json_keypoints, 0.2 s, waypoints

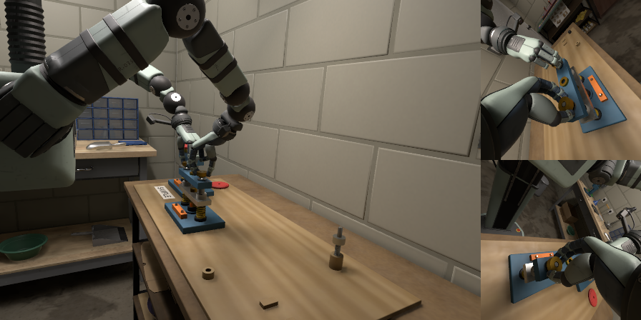R 428 -67 166, 0 0 -100, -62 79 0, 22, tips 12 22 104, 20 57 105, 5 55 105, -9 34 50. L 428 64 164, 0 0 -100, -28 96 0, 22, tips 13 -22 104, 20 -57 105, 5 -57 105, -8 -34 51. Base. Camera 146 -787 353, 47 86 -19, 88 -47 6
{"right": {"points": [428.1, -66.6, 285.7, 441.3, -83.0, 165.7, 415.4, -50.2, 165.6], "thumb": [12.1, 21.6, 104.4], "index": [19.7, 56.6, 105.2], "middle": [5.0, 55.3, 104.8], "ring": [-8.8, 33.7, 50.4]}, "left": {"points": [428.3, 63.9, 284.1, 421.8, 83.9, 164.1, 433.7, 43.4, 164.1], "thumb": [12.9, -22.1, 104.4], "index": [20.0, -56.7, 105.1], "middle": [5.1, -56.9, 104.6], "ring": [-8.3, -34.0, 50.8]}, "base": [0.0, 0.0, 0.000]}

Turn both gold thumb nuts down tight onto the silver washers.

{"right": {"points": [427.4, -66.9, 285.0, 430.0, -79.9, 165.1, 424.8, -54.1, 165.0], "thumb": [14.2, 35.9, 100.3], "index": [18.7, 50.9, 103.9], "middle": [4.9, 49.8, 102.9], "ring": [-8.8, 34.7, 49.1]}, "left": {"points": [427.5, 62.0, 284.4, 429.8, 76.1, 164.5, 425.5, 49.0, 164.4], "thumb": [13.9, -42.2, 98.3], "index": [18.4, -46.9, 102.4], "middle": [5.1, -48.9, 101.6], "ring": [-8.3, -34.0, 49.5]}, "base": [0.0, 0.1, 0.000]}
